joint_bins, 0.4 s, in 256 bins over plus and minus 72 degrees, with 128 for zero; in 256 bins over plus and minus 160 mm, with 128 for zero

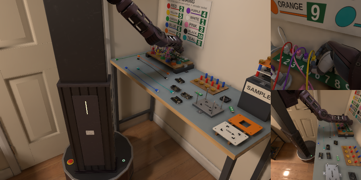R joints 0 41 23 51 71 -28 6, 417 -585 865, 51 26 -82, 52 -85 5, 11, tips 16 22 91, 15 53 93, 5 37 52, -9 36 47, -18 35 43. Torso joints 806. Base. Camera -1053 -221 1446, 85 -4 -53, -4 -100 1

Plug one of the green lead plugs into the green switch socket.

111 132 137 144 128 123 138 38 127 127 127 128 130 127 128 127 134 128 127 132 128 127 130 128 128 128 128
